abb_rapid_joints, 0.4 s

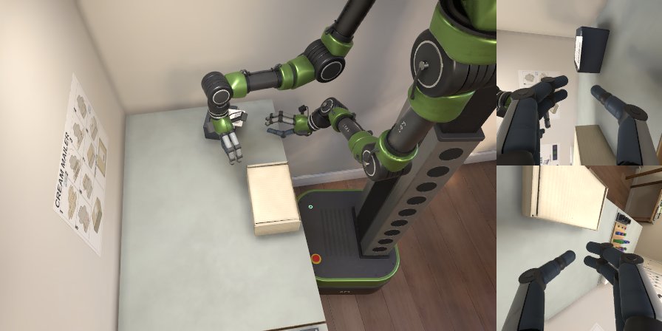R joints -22 18 82 4 -97 -95, 501 59 181, -29 63 -72, -35 63 69, 13, tips 0 -14 144, 12 19 146, -12 14 145. L joints -77 1 69 -45 -62 89, 373 -144 90, 98 -11 -14, -14 2 -99, 34, tips 0 26 145, 12 -25 147, -12 -25 146. Torso joints 778. Base. Camera 441 736 1180, 1 -55 -84, -100 0 -1
T_ROB_R: MoveAbsJ [-21.9,17.6,81.7,3.9,-97.0,-94.5], vmax, fine, tool0;
T_ROB_R: g_MoveTo 13.3;
T_ROB_R: Set_thumb [0.0,-14.1,143.7];
T_ROB_R: Set_index [11.5,18.7,145.6];
T_ROB_R: Set_middle [-11.5,13.8,145.3];
T_ROB_L: MoveAbsJ [-76.5,0.8,69.1,-45.2,-62.2,89.4], vmax, fine, tool0;
T_ROB_L: g_MoveTo 34.0;
T_ROB_L: Set_thumb [0.0,26.2,145.4];
T_ROB_L: Set_index [11.5,-24.7,146.6];
T_ROB_L: Set_middle [-11.5,-25.0,146.3];
Set_torso [778.0];
Set_base [0.0,0.0,0.0];

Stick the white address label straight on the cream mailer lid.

T_ROB_R: MoveAbsJ [-22.4,19.6,79.3,2.9,-98.8,-93.9], vmax, fine, tool0;
T_ROB_R: g_MoveTo 19.6;
T_ROB_R: Set_thumb [0.0,-19.1,145.7];
T_ROB_R: Set_index [11.5,17.7,146.6];
T_ROB_R: Set_middle [-11.5,17.8,146.2];
T_ROB_L: MoveAbsJ [-71.0,10.0,52.7,-53.4,-51.5,92.4], vmax, fine, tool0;
T_ROB_L: Set_thumb [0.0,26.4,144.8];
T_ROB_L: Set_index [11.5,-25.1,146.7];
T_ROB_L: Set_middle [-11.5,-25.3,146.4];
Set_base [0.0,-0.1,0.0];
